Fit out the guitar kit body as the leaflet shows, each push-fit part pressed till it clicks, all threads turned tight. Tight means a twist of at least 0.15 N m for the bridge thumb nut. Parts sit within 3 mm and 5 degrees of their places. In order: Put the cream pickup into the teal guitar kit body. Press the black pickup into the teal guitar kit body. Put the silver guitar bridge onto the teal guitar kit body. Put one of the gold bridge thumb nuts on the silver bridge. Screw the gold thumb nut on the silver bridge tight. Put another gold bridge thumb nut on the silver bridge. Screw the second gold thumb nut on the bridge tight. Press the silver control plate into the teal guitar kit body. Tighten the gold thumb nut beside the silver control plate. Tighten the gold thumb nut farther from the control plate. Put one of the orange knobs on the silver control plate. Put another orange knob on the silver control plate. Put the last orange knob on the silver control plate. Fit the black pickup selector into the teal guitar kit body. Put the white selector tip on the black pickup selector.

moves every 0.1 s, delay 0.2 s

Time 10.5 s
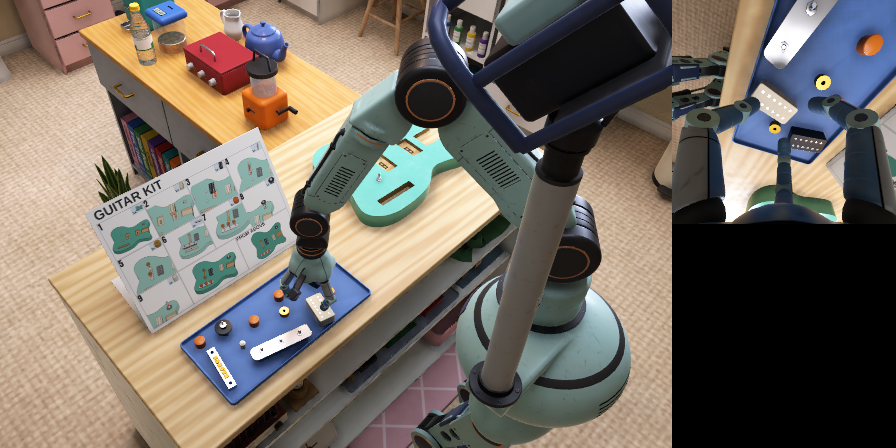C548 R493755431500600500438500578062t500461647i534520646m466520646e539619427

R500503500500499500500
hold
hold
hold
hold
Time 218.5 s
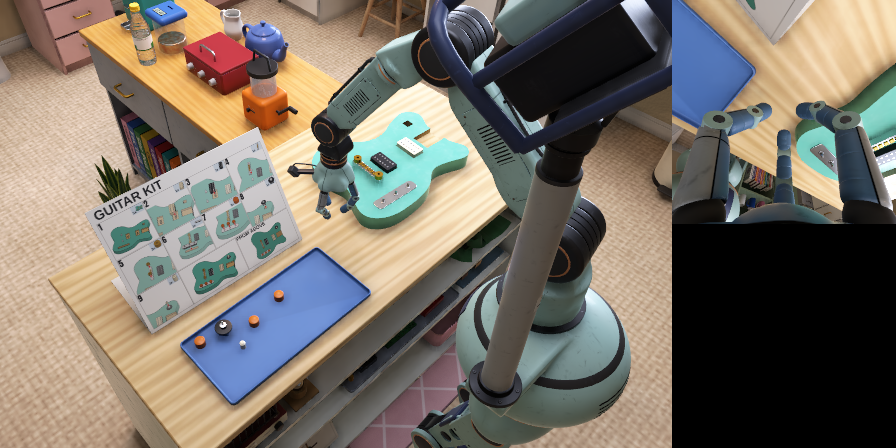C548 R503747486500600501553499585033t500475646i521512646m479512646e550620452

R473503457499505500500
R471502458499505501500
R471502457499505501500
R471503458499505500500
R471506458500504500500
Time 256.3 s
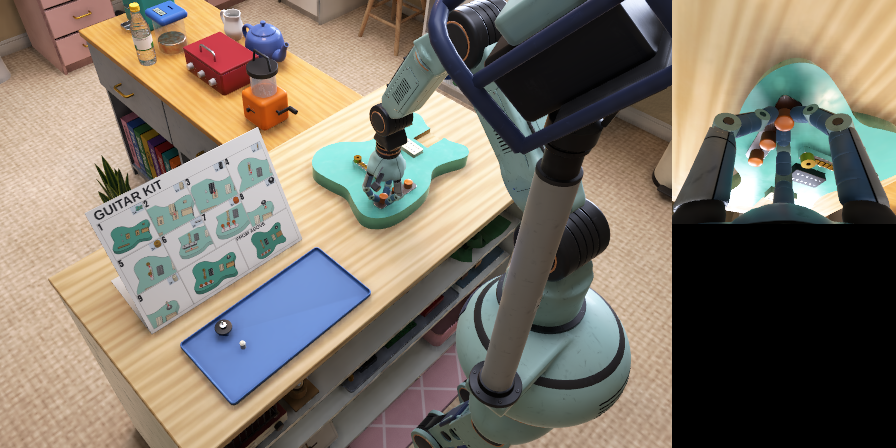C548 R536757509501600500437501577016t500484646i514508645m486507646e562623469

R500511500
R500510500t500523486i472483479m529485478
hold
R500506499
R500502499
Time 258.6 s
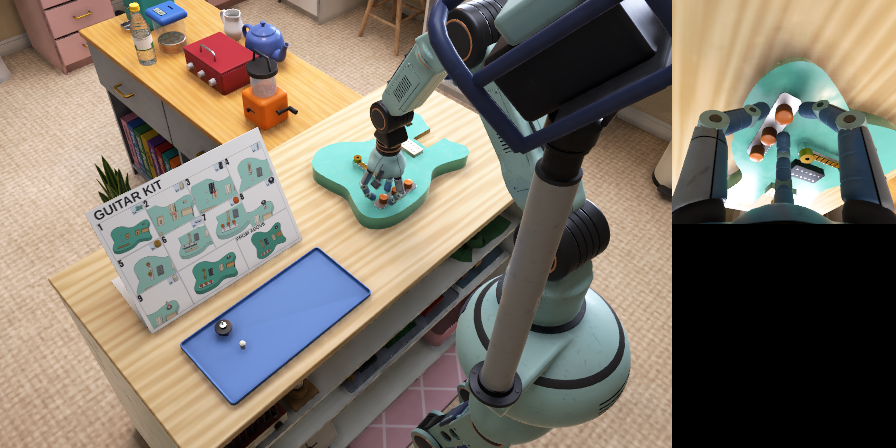C548 R536754509501600500437500577039t500473646i524514646m475514646e563621468

R500487500
R500494500
hold
R500500500
hold
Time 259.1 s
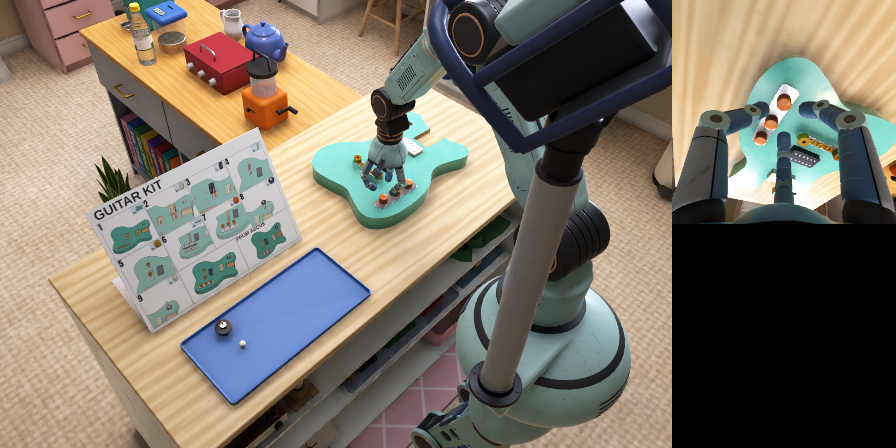C548 R536747509501600500437501577040t500472647i524514646m476514647e566617464

Rt500499500
Rt500492502i507504503m494504502
Rt500474505i522512505m479513504
Rt500459503i537521503m463521502
Rt500460499i539522498m461522498
Rt500470495i527516495m472516495
Rt500484496m486508496
hold
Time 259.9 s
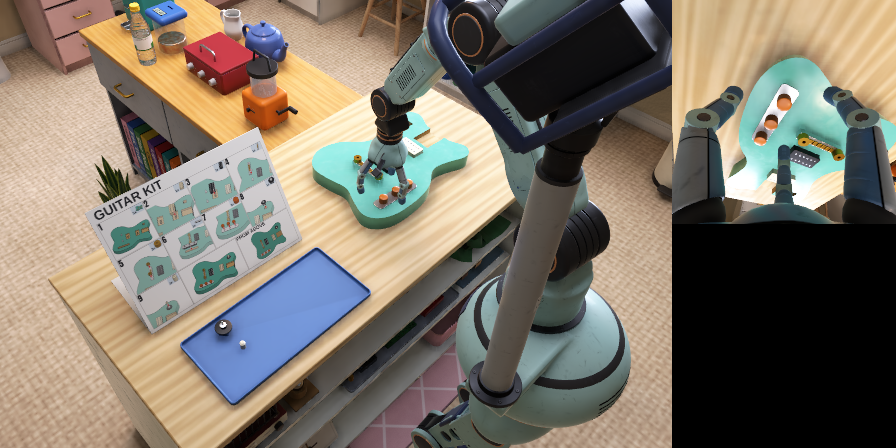C548 R536747509501600500437501577116t500433651i557533651m443533651e566617464

Ri502501499
R499500498t500506500i495497500m505497500
R490500490t500513500i490494500m510494500
R480501480i490494500m510494500
R470502471t500509499i491495499m509495499
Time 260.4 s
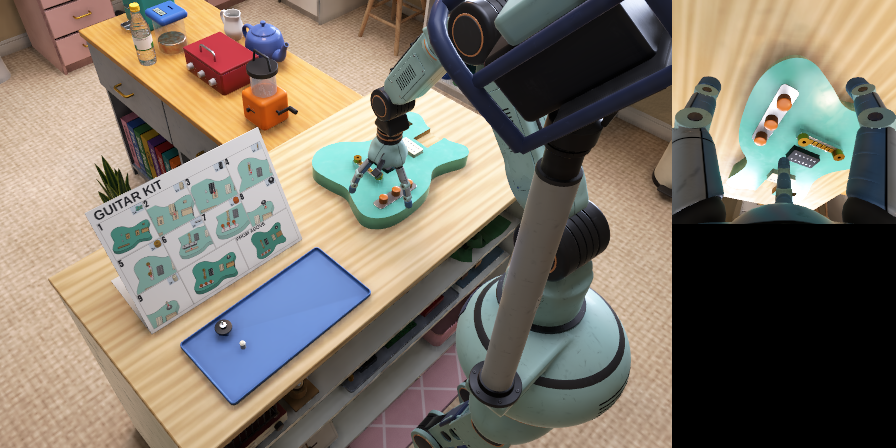C548 R536747509501600500437501577142t500419647i569540647m430540647e566617463

R463503464500499500500t500506499i491495499m509495499
R461503461t500505500i490494500m510495500
R462503461499499501500t500506500i489494500m510494500
R462503462499499501500t500507500i489494500m511494500
R461503462t500508500i490494500m510494500
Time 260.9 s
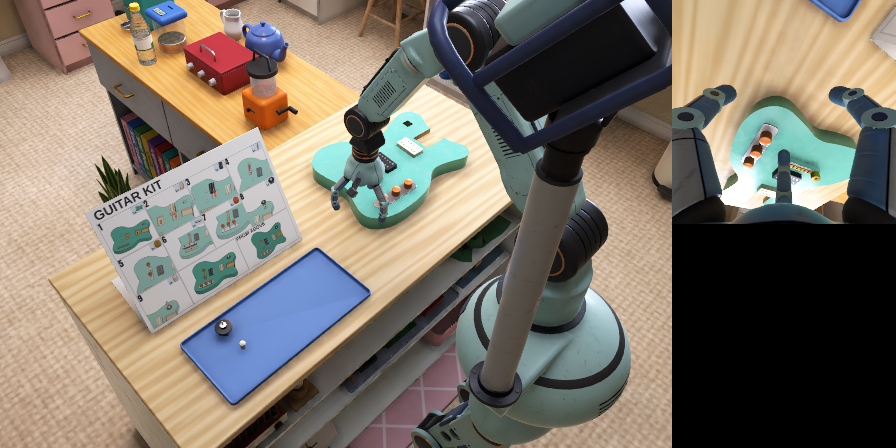C548 R520748492502600501436501577109t500435647i553531646m447531646e557616456

R461502462500499501500t500508500i490494497m510494498
R461502461t500509500i490494493m510494494
R461503461499499501500t500509500i490494490m510494491
R461503461t500509500i489493489m511493488
R461503462t500512494i490494492m510494491
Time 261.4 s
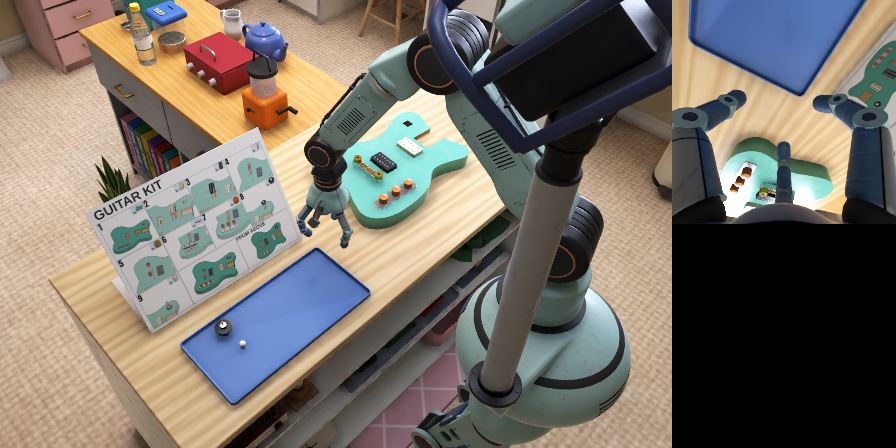C548 R499749471501600501435500576077t500446647i537521644m462522644e546619446

R461503462500499501500t500512491i490494496m510495495
R461503461t500512488i492495499m509495499
R461503461499499501500t500512491i495498500m505497500
R461503461t500509495i496498500m504497500
R461503462499499500500t500507498m503498500
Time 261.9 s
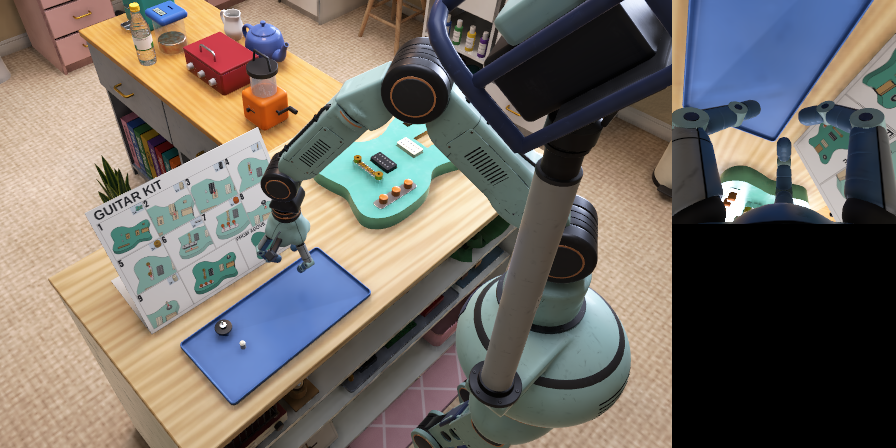C548 R478750450501600501434500575041t500465638i521512633m478513633e535625435

R461503462t500505500m502499500
R461504461500499501500t500504500
R462506462
R465509465500499501500t500504498i497498498m504498498
R476515477t500503500i500499500m501500500
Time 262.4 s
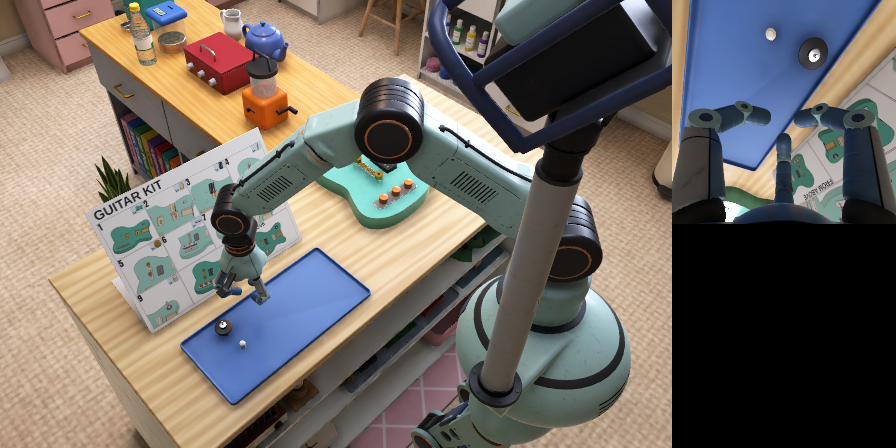C548 R457752429501600500433500574027t500476633i518510633m482510633e524636424

R489518489t500503499i496498498m504498498
R496513497t500501501i501501501m498501501
R499506500
R501503500
R501502500
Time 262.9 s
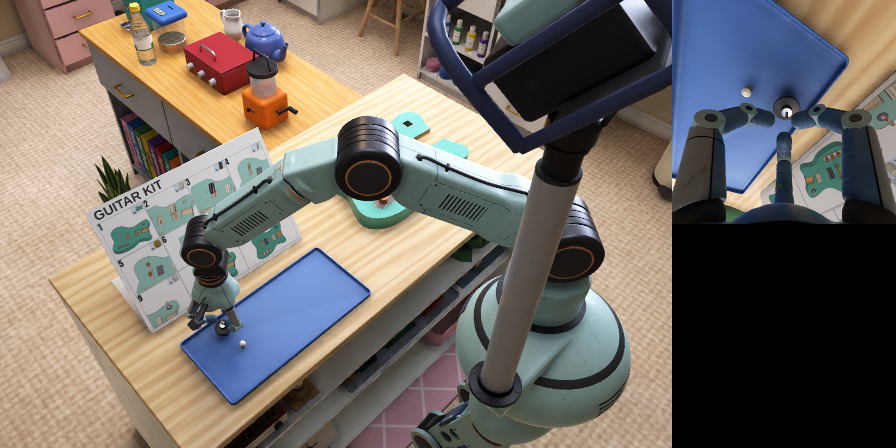C548 R446759418500600500432500573020t500480632i515509632m485509632e517647417

hold
hold
hold
R499507501
R498513501
R499515501
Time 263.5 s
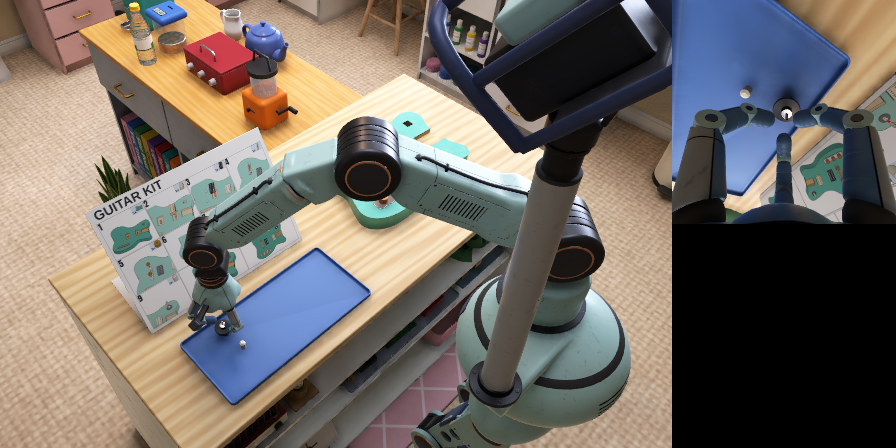C548 R446760418500600500432500573024t500480633i517510633m483510633e517647418

R500513500
R500511500
R500507500
hold
hold
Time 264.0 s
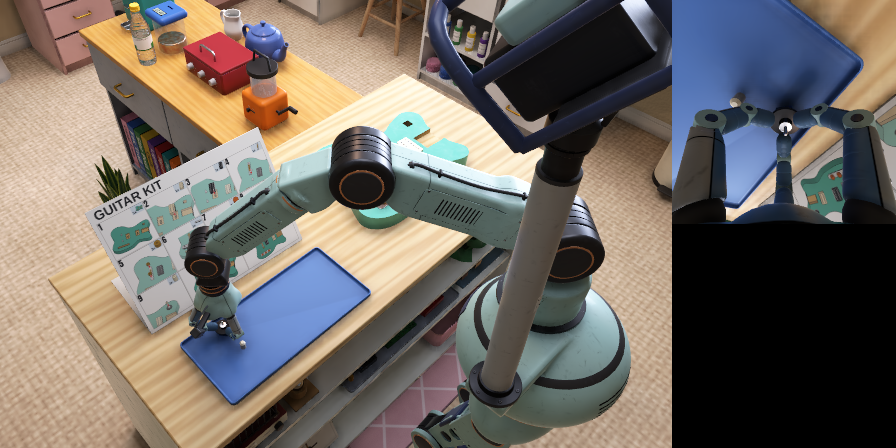C548 R446767418500600500432500573024t500480633i517510633m483510633e515652418

Rt500505500i496497500m504498500
hold
Rm504498500
Rt500504500i496498500m504498500
Ri500501500m504498500
Rt500503500i500501500m504498500
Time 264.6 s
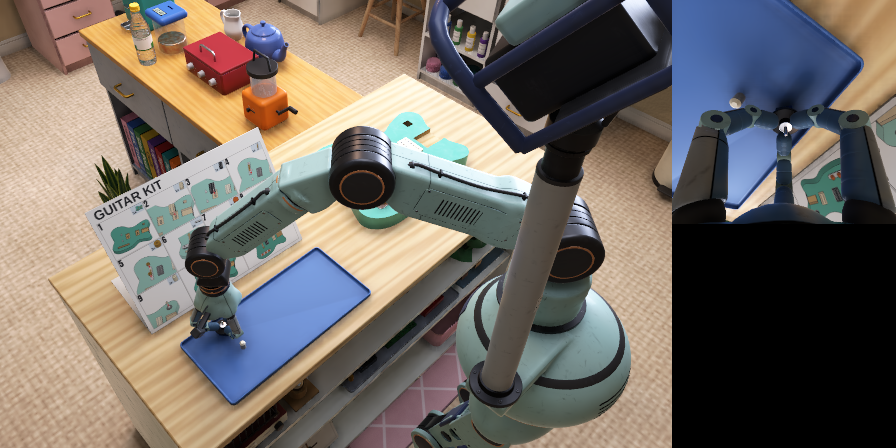C548 R446767418500600500432500573016t500485632i514508632m486508632e515652418

Rm499500500
Rt500500499i496498498m502498498
Rt500502498i493496496m505497497
Rt500504497i491494495m507495495
Ri492495496
Ri493496496
Rm507497496
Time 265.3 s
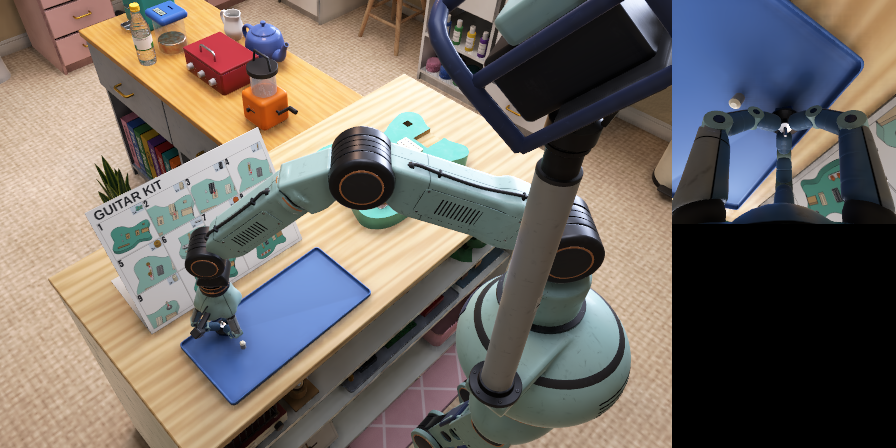C548 R446767418500600500432500573010t500488631i512507631m489506631e515652418

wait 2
R500498500
R500492500
R500480500
R501470501
R507462508500499500500
R514461518500498500500
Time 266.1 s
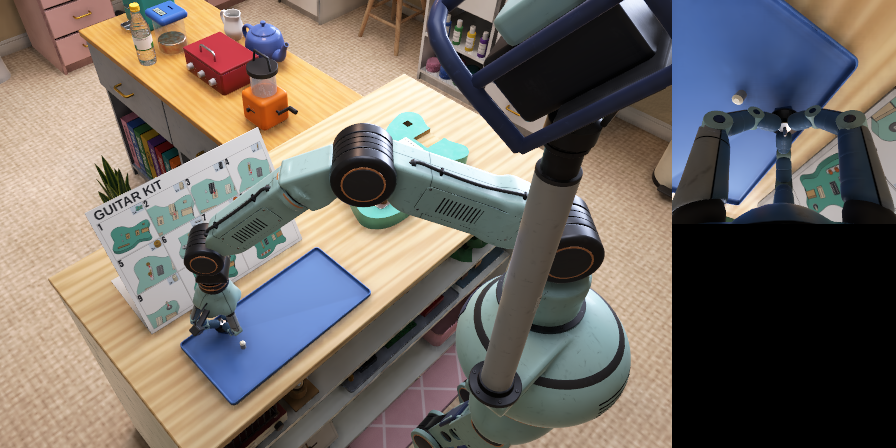C548 R445763418500600500432500573010t500488631i512506632m489506631e516650418

R523473530500496499500
R531488540500494499500
R534497543500494499500
R535498544500494499500
R535498544500494500500
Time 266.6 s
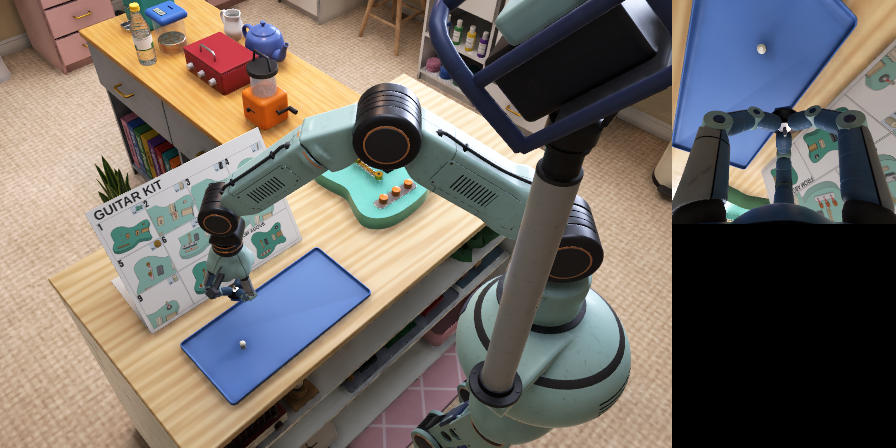C548 R455748430499600500428500569010t500488631i512506632m489506631e525634424

R534498544500494500500
R534498544501494499500
R534498543501494499500
R534498543500494499500
R534498544500494499500
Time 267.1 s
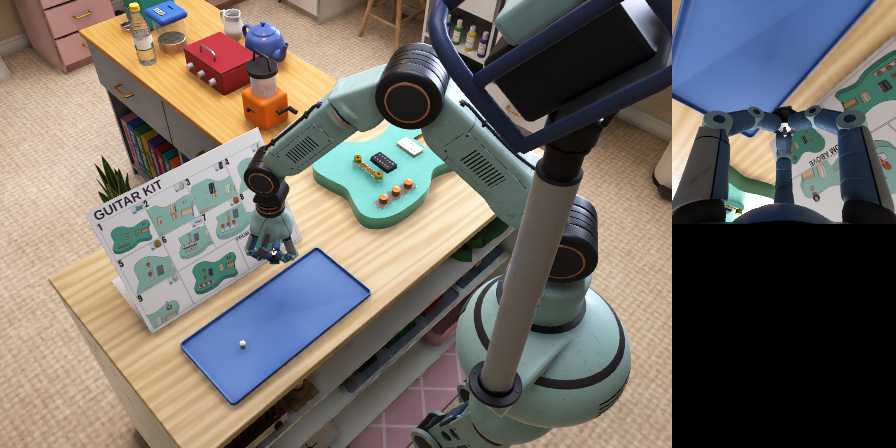C548 R474747455499600500420500560010t500488631i512506632m489506631e535626437

R533499546501494500500
R531498546501494500500
R530498545500494499500
R530499546500493499500
R529499547501493499500
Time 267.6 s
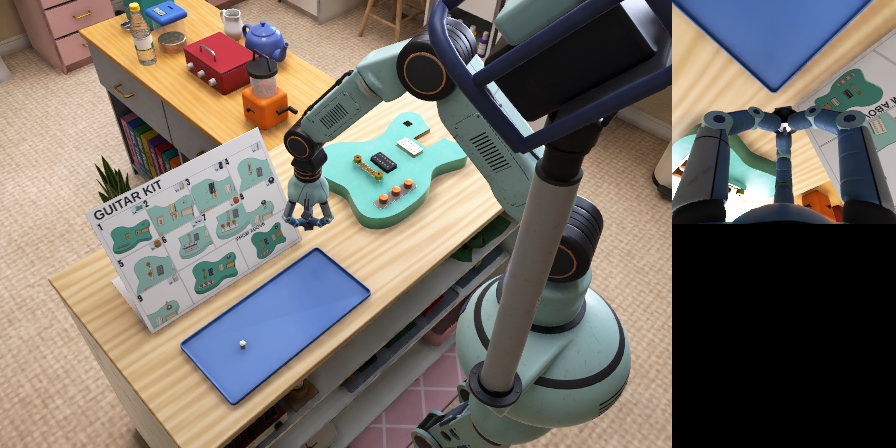C548 R491746479499600500414500551010t500488631i512506632m489506631e545622449

R529499548501494500500
R527499548501494500500
R526498548501494499500
R525498549501494499500
R525499549500494500500
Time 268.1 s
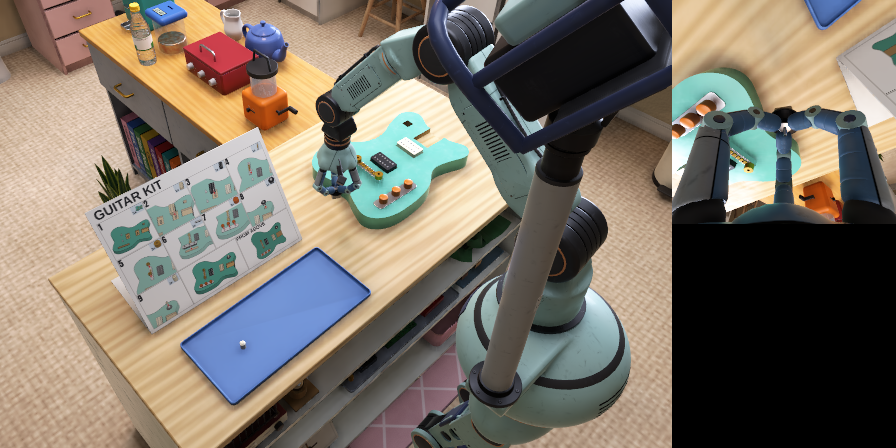C548 R507745505499600499408500539010t500488631i512506632m489506631e553623461

R525499550500494500500
R524499550501494500500
R523499550501494500500
R524498551501494500500
R524499550501494499500
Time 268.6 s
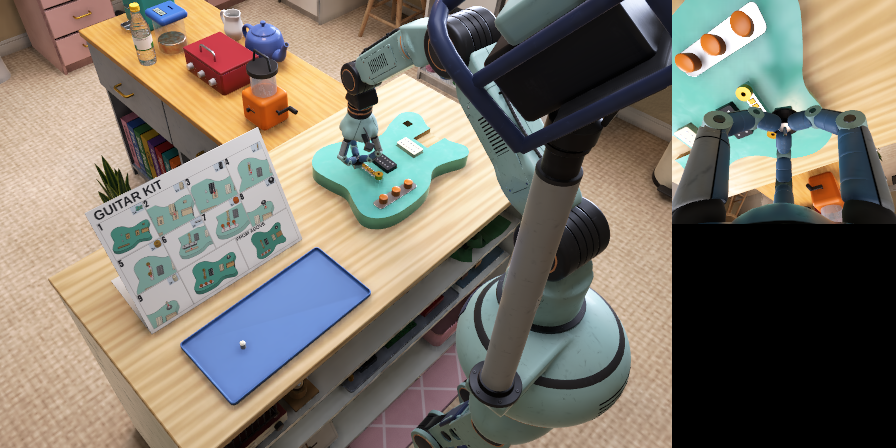C548 R520744532500600499404500528010t500488631i512506632m489506631e559630474

R524499551501494499500
R523499551501494500500
R523499548501494500500
R518500538501496500500
R511500524501497500500
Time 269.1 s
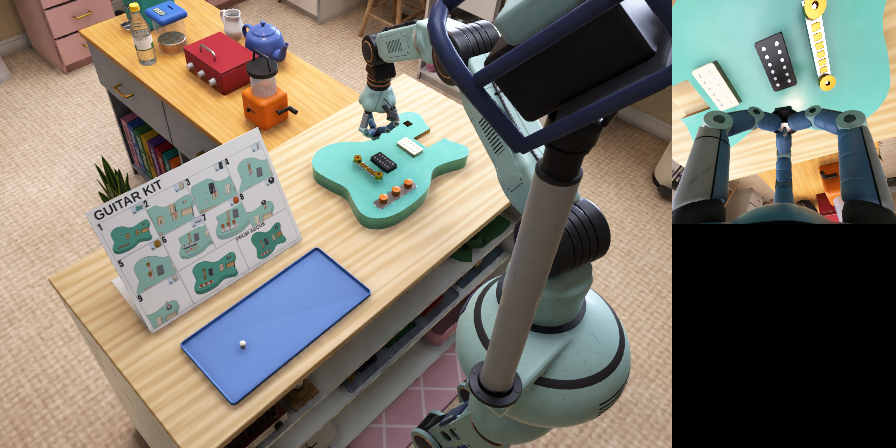C548 R533743560500600499401500517010t500488631i512506632m489506631e566645488

R505499511
hold
hold
hold
B500498500
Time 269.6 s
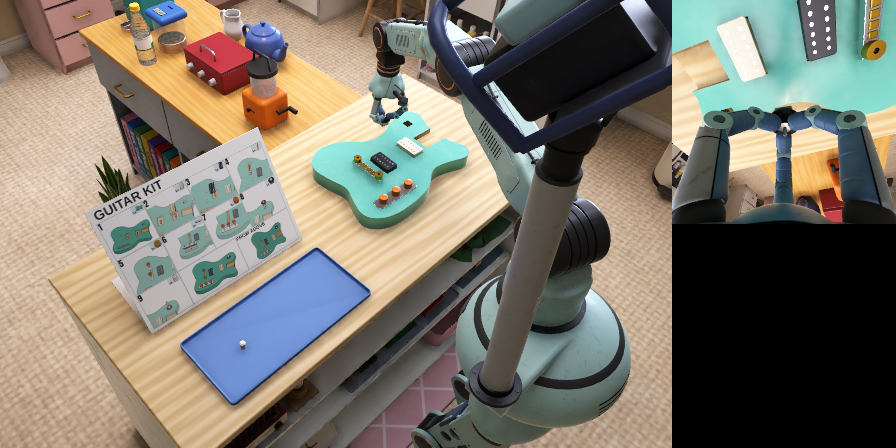C548 R539743571500600500401500512010t500488631i512506632m489506631e569654494

B500493500
B499486500
B499479501
B499473501
B500469501
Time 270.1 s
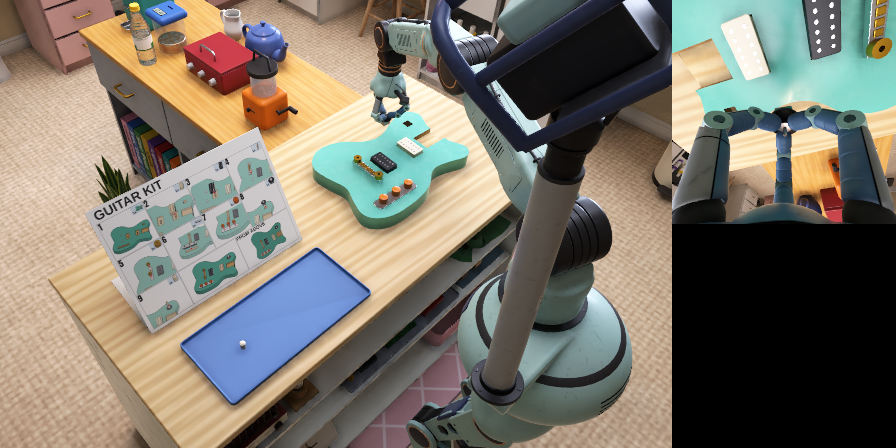C548 R541743573500600501401500512010t500488631i512506632m489506631e571654496

B500468501
B499468501
B499470500
R500500500 B499473500
B499479501
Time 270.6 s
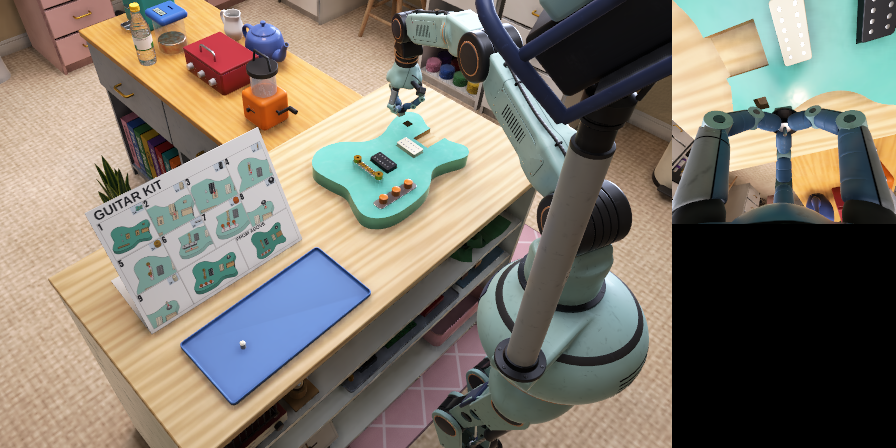C548 R553743584500600500401500512010t500488631i512506632m489506631e583654507

B500487501
B500494500
R498499498
hold
hold
